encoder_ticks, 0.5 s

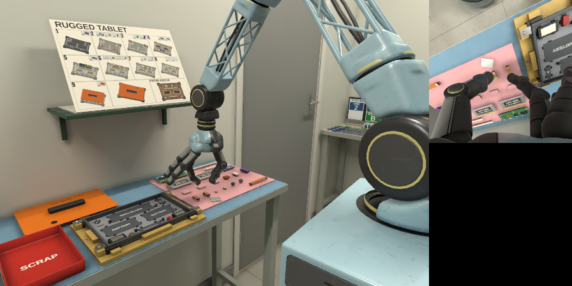R joints 18 31 11 115 -10 31 -60, 652 -91 91, 5 0 -100, 51 86 3, 28, tips 0 -27 176, 30 124 157, 0 25 178, -30 124 157. Torso joints 479. Base. Camera -9 570 461, 66 -71 -25, -73 -68 0
2256,2403,2177,3361,1935,2406,1369,28,0,-27,176,30,124,157,0,25,178,-30,124,157,479,0,0,2048

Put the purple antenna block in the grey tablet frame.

2303,2450,2102,3258,2007,2469,1497,29,0,-27,176,30,125,157,0,25,178,-30,124,157,479,0,0,2048
